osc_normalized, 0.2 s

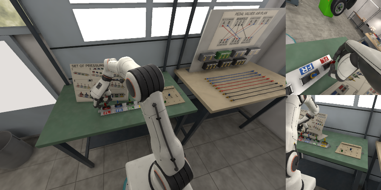R 566 254 918, 2 1 -100, -50 86 0, 6, tips 25 47 155, 25 87 156, 9 62 105, -14 57 94, -30 56 85. Base. Camera 21 133 1492, 68 -21 -70, -30 -95 0

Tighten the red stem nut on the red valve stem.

[-0.005, 0.000, -0.001, 0.002, 0.003, 0.019, 0.91, 0.000, 0.000, 0.000, 0.000, 0.000, 0.000, 0.000, 0.000, 0.000, 0.000, 0.000, 0.000, 0.000, 0.000, 0.000, 0.000, 0.000, 0.000]
